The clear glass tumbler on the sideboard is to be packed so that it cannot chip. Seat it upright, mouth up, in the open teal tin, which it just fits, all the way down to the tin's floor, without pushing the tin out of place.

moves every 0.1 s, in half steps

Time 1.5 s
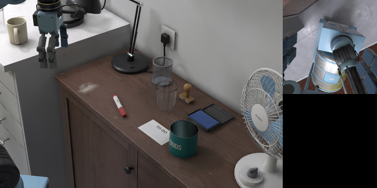C535 R444678554501600500489500401120

R497498499500500500460
R505502509500500500460
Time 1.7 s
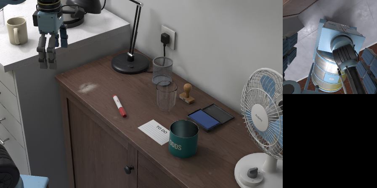C535 R444678554501600500489500401114

R519506517500500500460
R538512531500500500460
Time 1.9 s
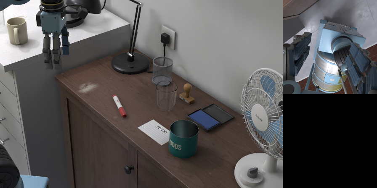C535 R446679556501600500489500401073

R557518544500500500460
R572524554500500500460
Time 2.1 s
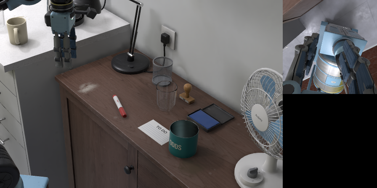C535 R453681561500600500489500401039

R578526557500500500460
R582526559500500500472
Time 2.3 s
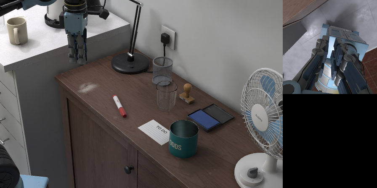C535 R462684567500600500489500401007

R583526561
R583526561
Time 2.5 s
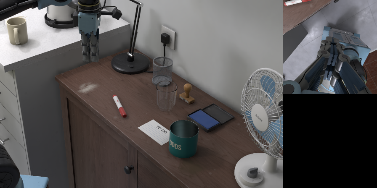C535 R471687573500600500489500401000

R582526559
R582526559
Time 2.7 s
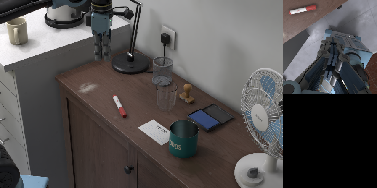C535 R477690577500600500489500401000

R582526559
R585528560
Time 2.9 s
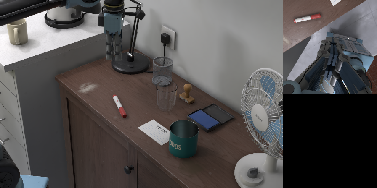C535 R488693585500600500489500401000

R585528560
R582528559
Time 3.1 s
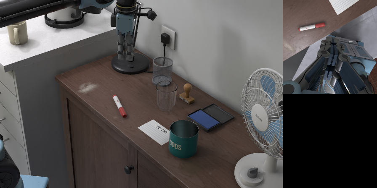C535 R498697591500600500489500401000

R582526559
R581530558
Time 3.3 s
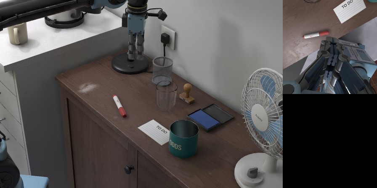C535 R506700597500600500489500401000

R581536558
R577542555
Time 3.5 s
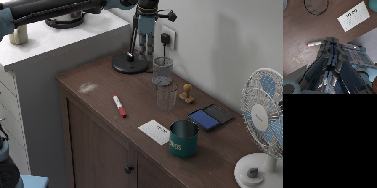C535 R515704603500600500489500401000

R574548554
R569558548
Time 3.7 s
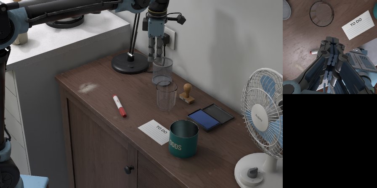C535 R523710609500600500489500401000

R562570545
R550576536
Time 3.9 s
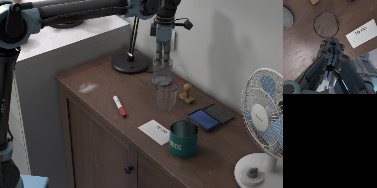C535 R529718613500600500489500401000

R534578527
R518566515
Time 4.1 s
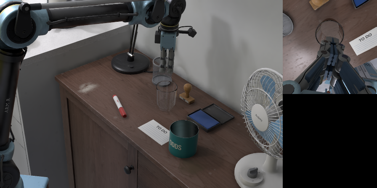C535 R533726615500600500489500401000

R507548508
R501526502
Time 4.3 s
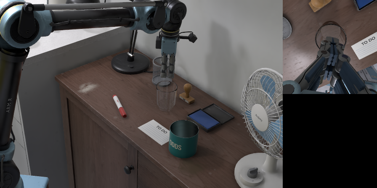C535 R533730616500600500489500401000

hold
hold
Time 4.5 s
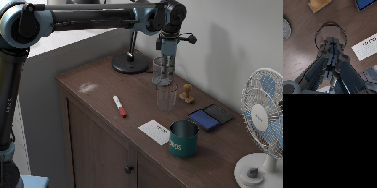C535 R533731616500600500489500401000

hold
hold
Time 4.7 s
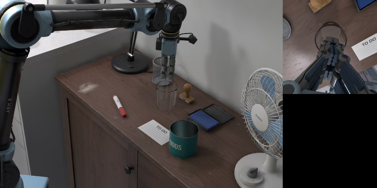C535 R533731616500600500489500401000

hold
R496496500
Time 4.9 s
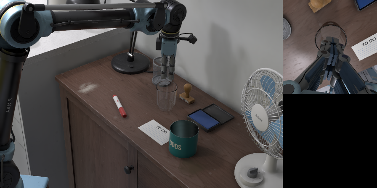C535 R533731616500600500489500401000

hold
hold
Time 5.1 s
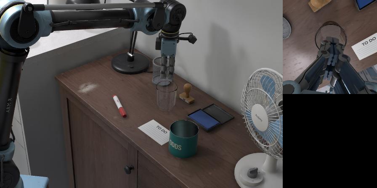C535 R533731616500600500489500401000

R498500501
R497510499
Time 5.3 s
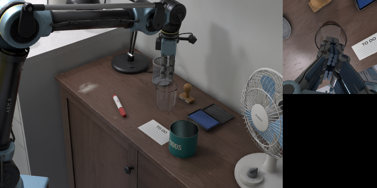C535 R533731616500600500489500401000

R498524497
R498536497
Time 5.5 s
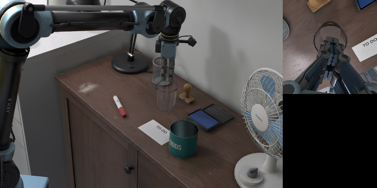C535 R533734615500600500489500401000

R499540498
R498540501
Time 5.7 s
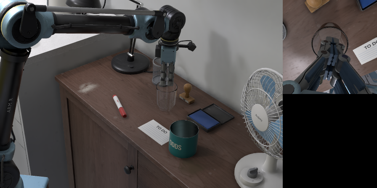C535 R533739615500600500489500401000

R498538501
R498532501
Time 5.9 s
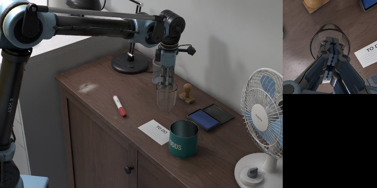C535 R533742615500600500489500401000

R498522501
R497510499
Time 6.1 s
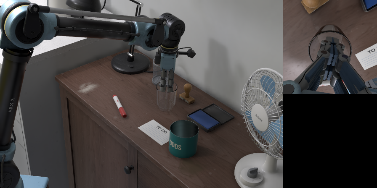C535 R533746615500600500489500401000

hold
hold
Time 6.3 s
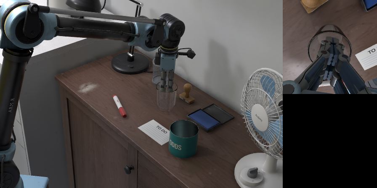C535 R533746615500600500489500401000

hold
R498498501500500500538
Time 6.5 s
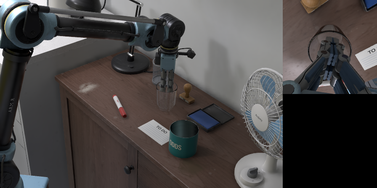C535 R533746615500600500489500401000

hold
hold
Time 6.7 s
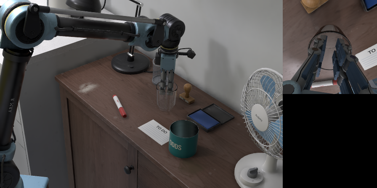C535 R533746615500600500489500401031

hold
hold
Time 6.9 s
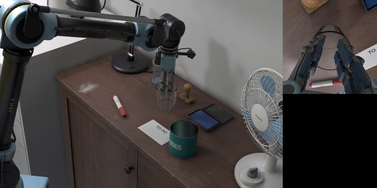C535 R533746615500600500489500401035

hold
R498490501
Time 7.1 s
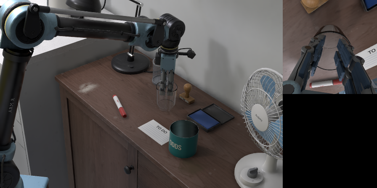C535 R533746615500600500489500401035

R498476501
R497456499
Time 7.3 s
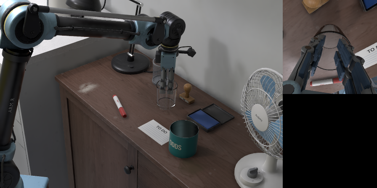C535 R533743615500600500489500401035

R496438500
R497418499
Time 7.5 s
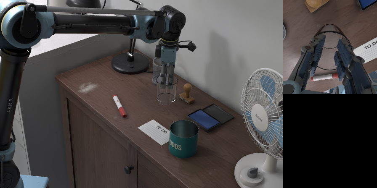C535 R533736615500600500489500401035

R497402499
R500398484
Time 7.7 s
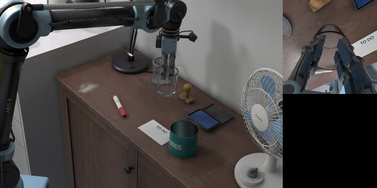C535 R533726615500600500489500401035

R505406460
R510426432
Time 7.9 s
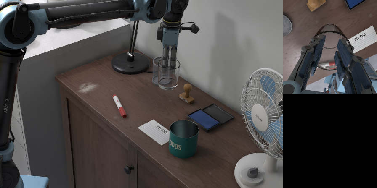C535 R534717610500600500489500401035

R514454412
R516478399
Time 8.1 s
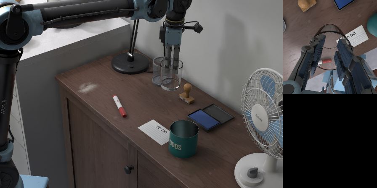C535 R536713600500600500489500401035

R519492395
R518496393
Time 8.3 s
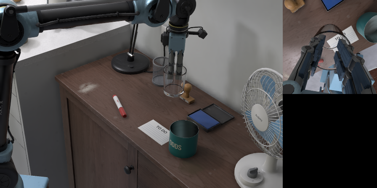C535 R538713589500600501489501401035

R519498391
R517498392
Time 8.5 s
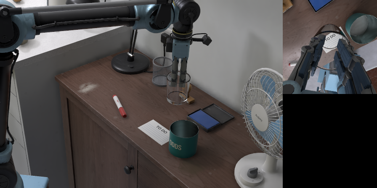C535 R540713577500600501489501401035

R518498393
R517502401
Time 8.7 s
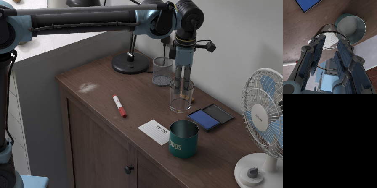C535 R542713566500600501489501401035

R516510411
R510518432
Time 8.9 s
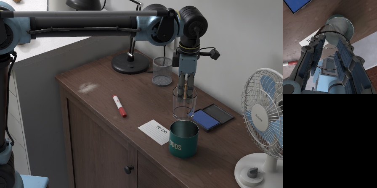C535 R544715558500600501489501401035

R506522458
R503518480
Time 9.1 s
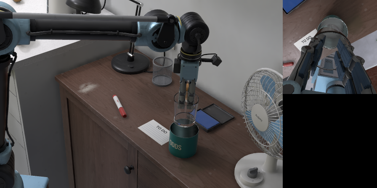C535 R544717554500600500489500401035

R501508493
hold
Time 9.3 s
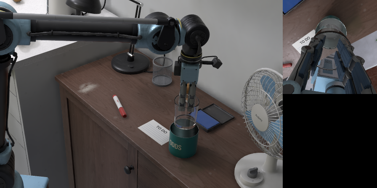C535 R544718553500600500489500401035

hold
hold
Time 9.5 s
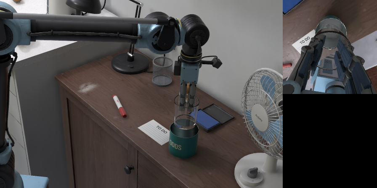C535 R544718554500600500489500401035

R499514498
R500534496
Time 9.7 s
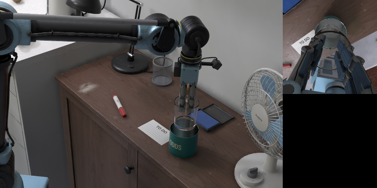C535 R545721553500600500489500401035

R501550497
R498556501
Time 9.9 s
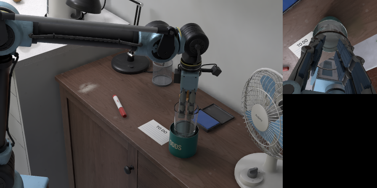C535 R545726553500600500489500401035

R498560501
R497560499
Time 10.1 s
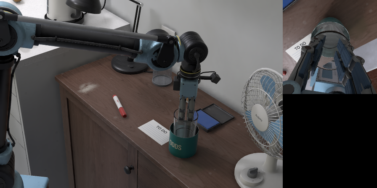C535 R545733553500600500489500401035

R497556499
R498548501
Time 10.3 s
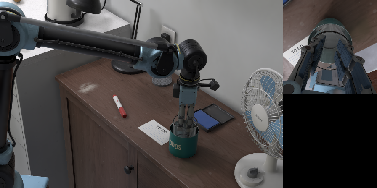C535 R545740553500600500489500401035

R498532501
R498518501
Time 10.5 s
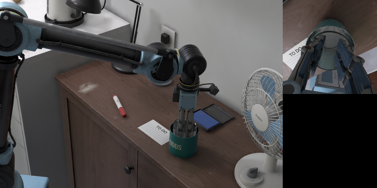C535 R545743553500600500489500401035

R498510501
R498508501
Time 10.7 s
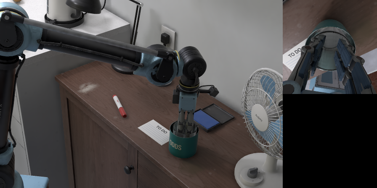C535 R545745553500600500489500401035

R498504501
hold
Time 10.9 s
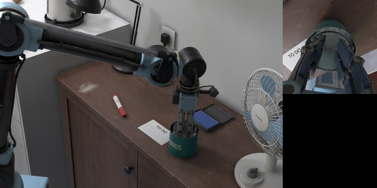C535 R545745553500600500489500401035

hold
R497500499500500500490
